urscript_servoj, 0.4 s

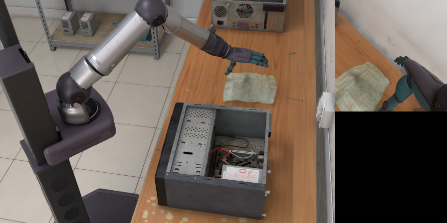R joints 11 54 17 82 73 -31 -64, 742 -59 138, 24 -10 -96, 84 -47 26, 96, tips 15 -31 112, 21 124 112, 4 125 113, -13 126 109, -29 121 89. Torso joints 691. Camera -205 -1105 1252, 35 63 -69, 84 -53 -7
servoj([0.1877, 0.9479, 0.2919, 1.4341, 1.2795, -0.5335, -1.1096])
rq_move(0)
set_thumb([0.015, -0.031, 0.112])
set_index([0.021, 0.124, 0.112])
set_middle([0.004, 0.125, 0.113])
set_ring([-0.013, 0.126, 0.109])
set_little([-0.029, 0.121, 0.089])
set_torso([0.691])

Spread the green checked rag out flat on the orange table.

servoj([0.2598, 0.7323, 0.2923, 1.7343, 0.9455, -0.5784, -0.8100])
set_index([0.021, 0.125, 0.112])
set_little([-0.029, 0.121, 0.088])
